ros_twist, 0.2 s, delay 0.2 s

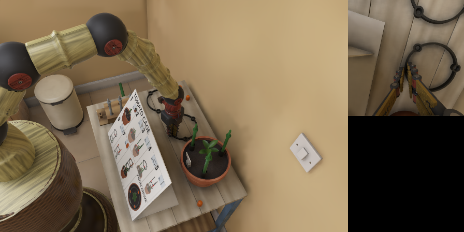R 611 -163 721, 1 0 -100, 100 -7 1, 8. Base. Camera 104 -633 1838, 42 39 -82, 72 -70 4

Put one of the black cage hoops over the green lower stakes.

twist: {linear: {x: -0.004, y: -0.004, z: 0.208}, angular: {x: 0.05, y: 0.00, z: -0.06}}
gripper: {position: 0.000}
cmd_vel: {linear: {x: 0.000, y: 0.000}, angular: {z: 0.00}}
